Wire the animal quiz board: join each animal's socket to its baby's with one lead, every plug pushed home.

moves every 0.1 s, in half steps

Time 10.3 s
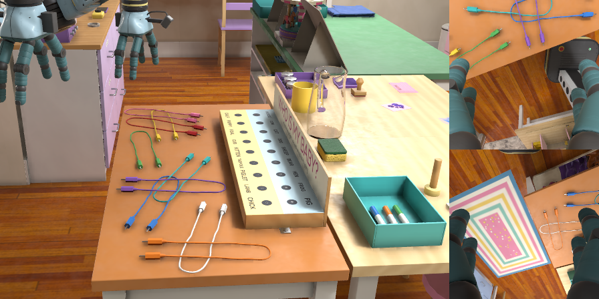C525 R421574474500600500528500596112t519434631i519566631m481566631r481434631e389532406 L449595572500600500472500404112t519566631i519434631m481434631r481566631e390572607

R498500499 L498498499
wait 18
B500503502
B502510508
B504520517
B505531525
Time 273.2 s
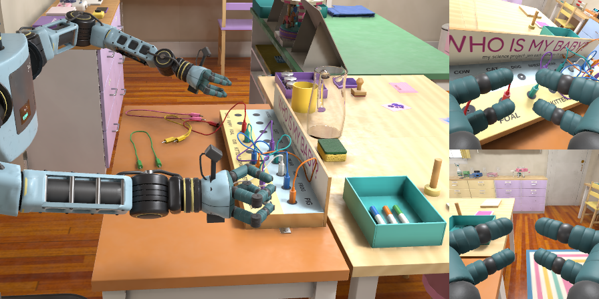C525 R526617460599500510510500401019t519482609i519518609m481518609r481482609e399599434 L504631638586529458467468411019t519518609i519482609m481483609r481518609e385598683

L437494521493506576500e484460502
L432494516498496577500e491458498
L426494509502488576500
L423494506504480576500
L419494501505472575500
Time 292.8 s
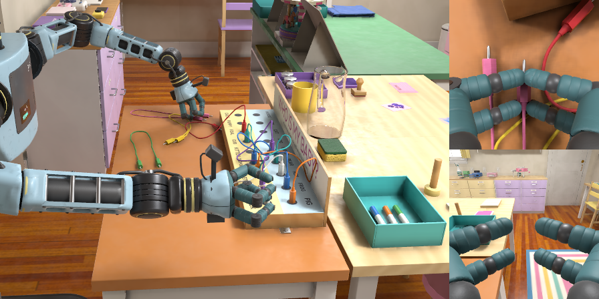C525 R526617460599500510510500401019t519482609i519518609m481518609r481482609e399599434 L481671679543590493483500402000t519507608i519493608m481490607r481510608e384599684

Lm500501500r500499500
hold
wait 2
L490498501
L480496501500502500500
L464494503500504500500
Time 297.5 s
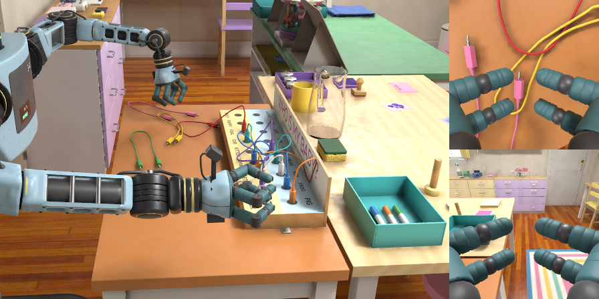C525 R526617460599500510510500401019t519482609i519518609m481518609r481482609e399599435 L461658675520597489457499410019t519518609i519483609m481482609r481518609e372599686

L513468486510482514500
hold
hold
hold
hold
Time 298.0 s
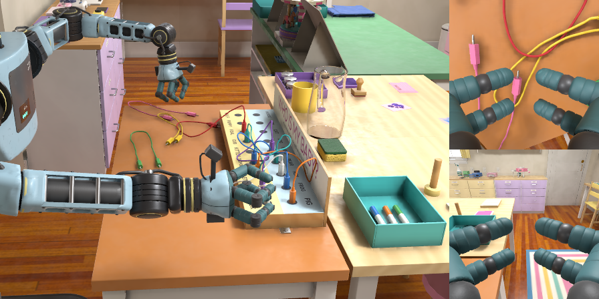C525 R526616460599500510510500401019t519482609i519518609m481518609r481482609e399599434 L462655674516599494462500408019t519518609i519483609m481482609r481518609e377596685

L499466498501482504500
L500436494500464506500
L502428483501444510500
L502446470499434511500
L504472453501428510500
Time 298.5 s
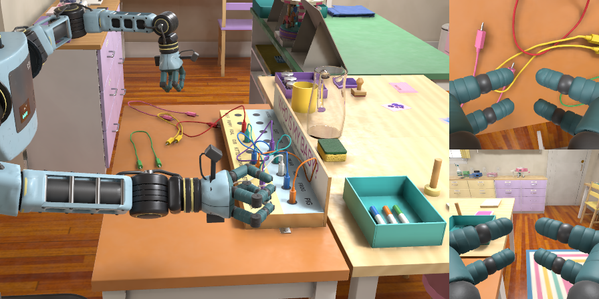C525 R526617460599500510510500401019t519482609i519518609m481518609r481482609e399599434 L462645671512599497492498400019t519518609i519483609m481482609r481518609e379594684

L505488441501426510500
L506496430500424508500e541474485
Re502498501 L505498424500424508500e543472482
L504498422500424506500e543476482
L500498421498424507500
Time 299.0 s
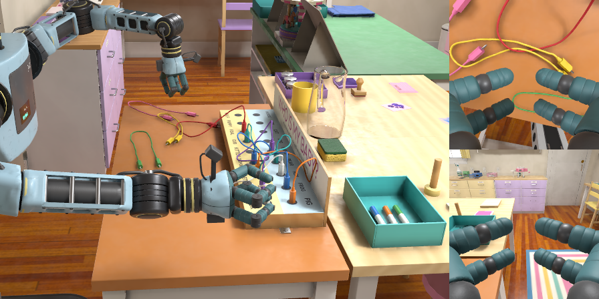C525 R526617460599500510510500401019t519482609i519518609m481518609r481482609e399599434 L463644657506600503543500410019t519518609i519483609m481482609r481518609e387589682

L500498421497424505500
L498498422497424503500
L497500426497424503500
L495502435495424503500
L495508452495428503500
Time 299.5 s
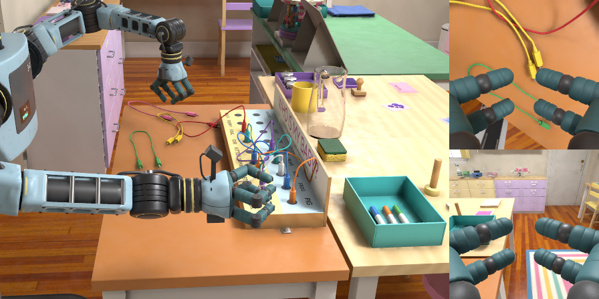C525 R526617460599500510510500401019t519482609i519518609m481518609r481482609e399599434 L463644642501600502583500445019t519518609i519483609m481482609r481518609e395587678

L496514470495438503500e518492489
L496514485496458501500
hold
hold
L498500501
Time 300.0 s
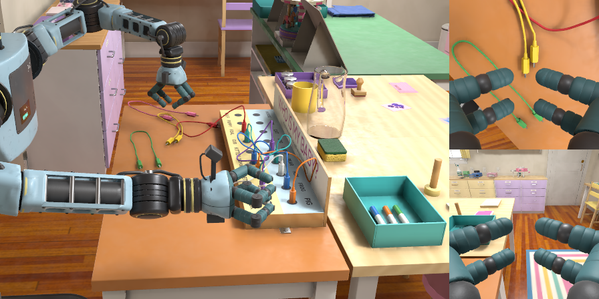C525 R526617460599500510510500401019t519482609i519518609m481518609r481482609e399599434 L463646638500600500594500466019t519518609i519483609m481482609r481518609e396586677

hold
hold
L493526481487500506500
L486554462472500510500
L482578447460498515500
L481586443457498516500
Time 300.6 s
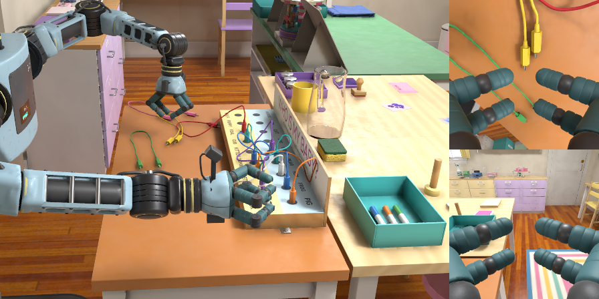C525 R526617460599500510510500401019t519482609i519518609m481518609r481482609e399599434 L461655632494599486594501466019t519518609i519483609m481482609r481518609e397589677

L480588441455498516500
L481586443456498514500
L485576459467500509500
L492562477
L496544493
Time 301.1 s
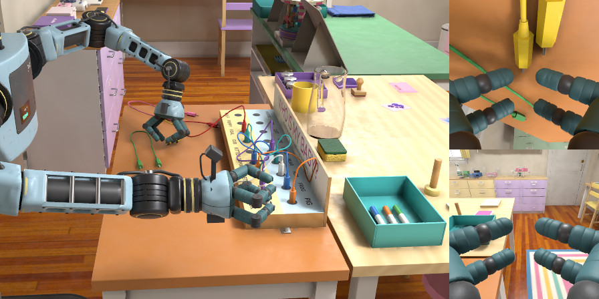C525 R526617460599500510510500401019t519482609i519518609m481518609r481482609e399599434 L458670623487592464594500466019t519518609i519483609m481482609r481518609e400597677

L496528499i500501500
L485516506500510500500t500498499i500503498m500504498r500497499
L471508514500522500500t500496498i500506497m500507496r500494497
L462508522500530500500t500494497i500508495m500509494r500491495
L462506529500532500500
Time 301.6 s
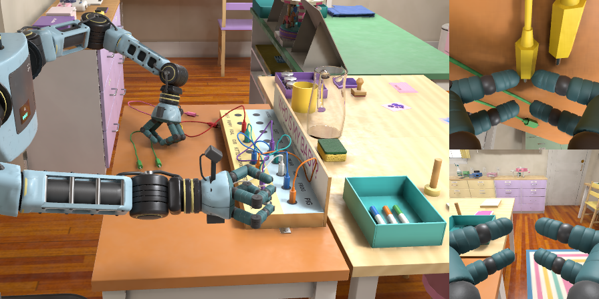C525 R526617460599500510510500401019t519482609i519518609m481518609r481482609e399599434 L454673625483592465590500456008t519513606i519489605m481489605r481512606e399599677

L478502535501526502500t500499500i500502499m500502499r500497498
L499502542499518502500t500504502i500494503m500495503r500505502
L516502545t500507503i500490505m500490505r500509504e513494493
L527502549t500508503i500490504m500490504r500509504e514496492
L532504549502502499500t500507504i500492503
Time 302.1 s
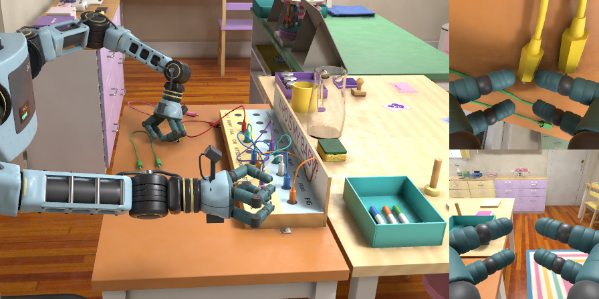C525 R526617460599500510510500401019t519482609i519518609m481518609r481482609e399599435 L455673633480592467585500447018t519517607i519484607m481482608r481518608e399598678

L532506549504500499500t500506503i500493503
L528506551507500496500t500505504
L525508547509500495500t500505503i500496502
L517508535507500496500i500496502
Lt500504503i500497502r500501500
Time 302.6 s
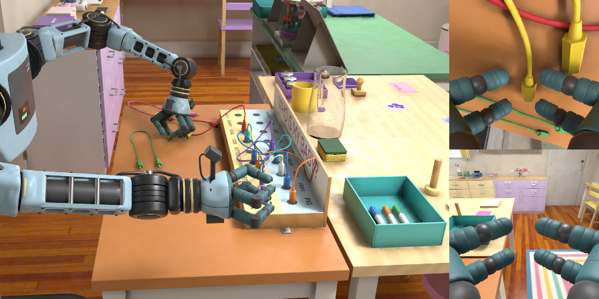C525 R526617460599500510510500401019t519482609i519518609m481518609r481482609e399599435 L461673641482594471585500447026t518521609i519479608m481480609r481519609e400598677

L503508512502500499500t500503503
Lt500502502i500499501m500501500r500499500
Lt500498499i500504499m500504498r500496498
Lt500495497i500508496m500508496r500492496
Lt500494497i500509495m500509495r500492495
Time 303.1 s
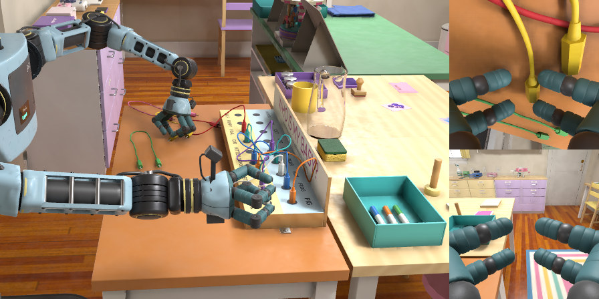C525 R526617460599500510510500401019t519482609i519518609m481518609r481482609e399599435 L462673642483595472584499447020t518519607i519483607m481484607r481515607e400598677

Lt500501502i500499502m500497502r500503502
Lm500494503r500506503
Lt500504503
hold
Lt501503503i500496502
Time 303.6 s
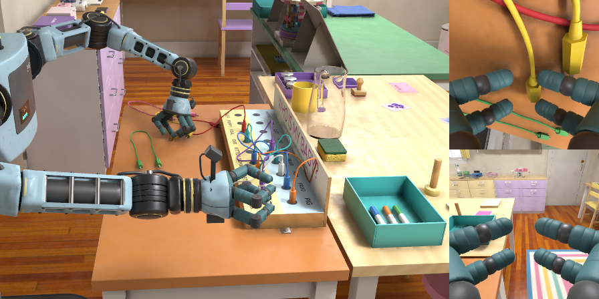C525 R526617460599500510510500401019t519482609i519518609m481518609r481482609e399599435 L461673642483595472585499447020t518519608i519483607m481480609r481519609e400598677

hold
Li500495502
Lt500504503i500496502
Lt500504503i500496502
Lt499502502i500498501
L505506511501492502500t499499500i500504499m500504498r500496498
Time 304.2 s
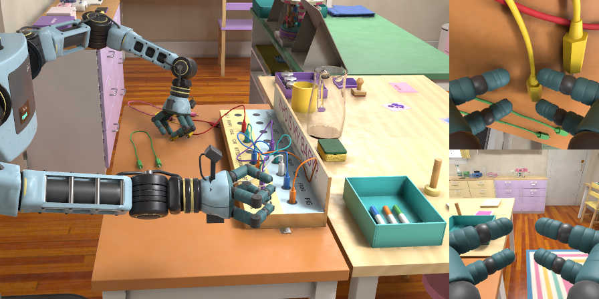C525 R526617460599500510510500401019t519482609i519518609m481518609r481482609e399599435 L461673642483595472585499447023t519519608i519480608m481480609r481520609e400598677

L512508522502486499500t499496498i500508496m500508495r500492495
L518508530507482496500t500494497i500510495m500510494r500490494
L517508533514482492500t500495498i500508496m500509496r500491496
L512508528526486489500t500503503i500496504m500496504r500504504
L507510519533492485500i500494505
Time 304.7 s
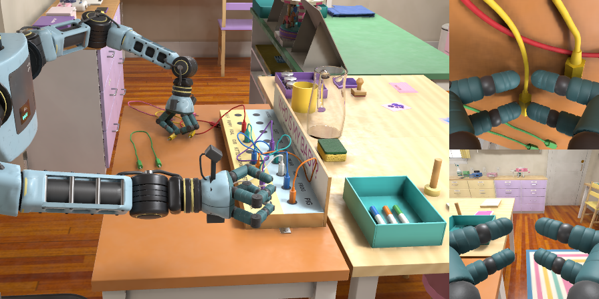C525 R526617460599500510510500401019t519482609i519518609m481518609r481482609e399599434 L465674647490597479590500456011t518514607i519487606m481488606r481512605e400598677

L503510510539498483500t500506504r500509506
L502510506539500481500t500505504r500505503
L501508504527500486500t500505504r500502501
Li500497502
Li500497502r500499500
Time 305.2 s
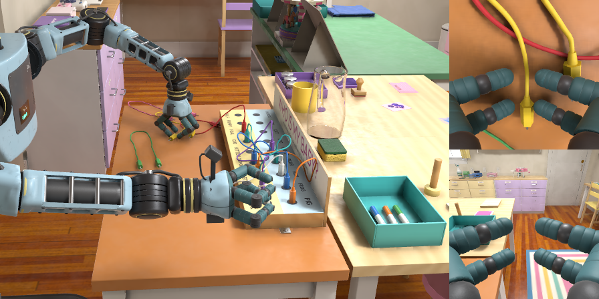C525 R526617460599500510510500401019t519482609i519518609m481518609r481482609e399599435 L466675648500600499590500457018t518517608i519483609m481483609r481518609e399596677

L499506504502500499500t501504503i500499501
Lt501504503
hold
L499506502
Lt499504503
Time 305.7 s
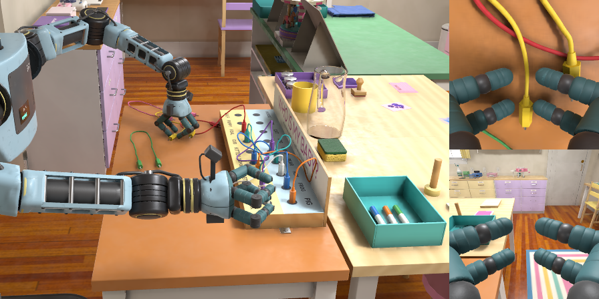C525 R526617460599500510510500401019t519482609i519518609m481518609r481482609e399599435 L466674648501600500590499457019t519518609i519482609m481483609r481517609e399595677

hold
L501506504
L505506509501498502500r500501500
L507508511
L505512511
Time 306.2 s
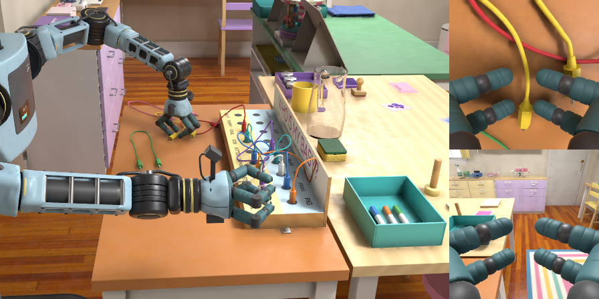C525 R526617460599500510510500401019t519482609i519518609m481518609r481482609e399599435 L466674649501600500590500457019t518518609i519482609m481483609r481518609e399595677

L502514508t500496501i500505500m500505500r500495500
Lt500495500
Li500505500
Lt501496501i500505501
Lt501496501i500504501m500499501r500501501
